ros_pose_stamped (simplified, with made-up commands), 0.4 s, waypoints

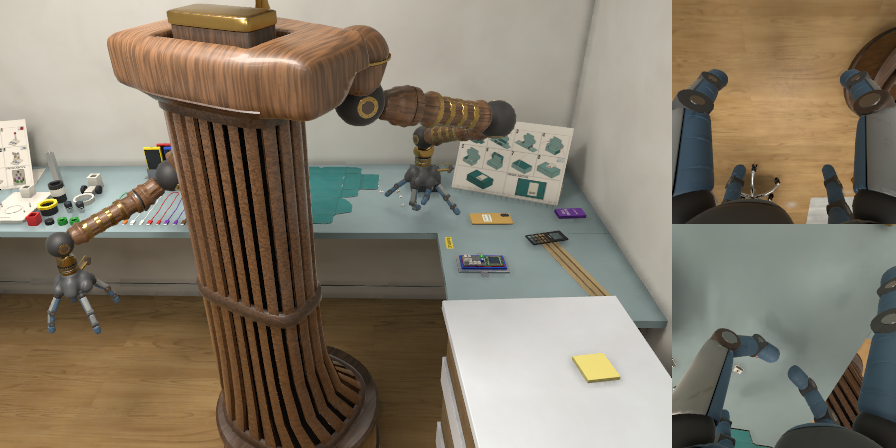R 637 -169 817, -1 -1 -100, -100 1 1, 24, tips 0 -22 163, 146 0 158, 0 22 163, -146 0 157. L -333 622 662, 0 0 -100, 96 -27 0, 195, tips 0 110 179, 110 0 179, 0 -110 179, -110 0 179. Base. Camera -1053 -930 1866, 70 48 -52, 54 -84 -4
right_pose: {position: {x: 0.6366, y: -0.1691, z: 0.8169}, orientation: {x: 0.705, y: -0.709, z: -0.003, w: 0.006}}
right_gripper: {position: 0.0241}
right_thumb: {thumb_x: 0.0000, thumb_y: -0.0218, thumb_z: 0.1629}
right_index: {index_x: 0.1456, index_y: 0.0000, index_z: 0.1579}
right_middle: {middle_x: -0.0003, middle_y: 0.0219, middle_z: 0.1628}
right_ring: {ring_x: -0.1459, ring_y: 0.0000, ring_z: 0.1574}
left_pose: {position: {x: -0.3334, y: 0.6222, z: 0.6619}, orientation: {x: 0.797, y: 0.604, z: 0.001, w: 0.000}}
left_gripper: {position: 0.1954}
left_thumb: {thumb_x: 0.0000, thumb_y: 0.1097, thumb_z: 0.1788}
left_index: {index_x: 0.1098, index_y: 0.0000, index_z: 0.1788}
left_middle: {middle_x: 0.0000, middle_y: -0.1098, middle_z: 0.1788}
left_ring: {ring_x: -0.1098, ring_y: 0.0000, ring_z: 0.1788}
base: {forward: 0.0000, left: 0.0000, turn_left: 0.000}

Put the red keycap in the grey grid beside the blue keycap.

right_pose: {position: {x: 0.6643, y: -0.1286, z: 0.7940}, orientation: {x: 0.692, y: -0.722, z: 0.001, w: 0.003}}
right_gripper: {position: 0.0244}
right_thumb: {thumb_x: 0.0000, thumb_y: -0.0213, thumb_z: 0.1628}
right_index: {index_x: 0.1455, index_y: 0.0000, index_z: 0.1579}
right_middle: {middle_x: -0.0003, middle_y: 0.0222, middle_z: 0.1628}
right_ring: {ring_x: -0.1468, ring_y: 0.0000, ring_z: 0.1573}
left_pose: {position: {x: -0.3333, y: 0.6224, z: 0.6619}, orientation: {x: 0.797, y: 0.604, z: 0.001, w: 0.000}}
